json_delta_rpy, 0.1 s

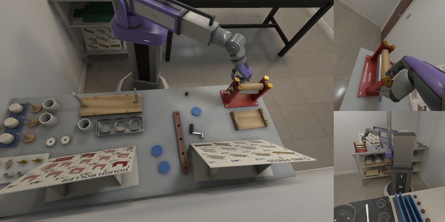R 340 662 1037, 1 -1 -100, 21 98 -1, 29, tips 15 25 122, 24 69 123, 6 70 123, -8 30 76, -18 32 68. Base. Camera 933 317 1705, -44 -1 -90, -16 98 7

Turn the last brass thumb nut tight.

{"arm": {"position": {"x": -0.2, "y": -0.4, "z": 0.6}, "rotation": {"roll": -0.3, "pitch": -0.1, "yaw": 8.1}, "grip": 0.31, "little": {"little_x": -0.5, "little_y": 0.4, "little_z": 1.1}}}
